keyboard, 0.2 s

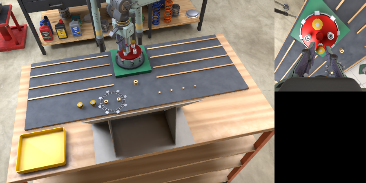R -84 784 881, 0 100 0, 77 0 -64, 30. Base. Camera 926, -2 79 61, 100 3 0

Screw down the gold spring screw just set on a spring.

> q26
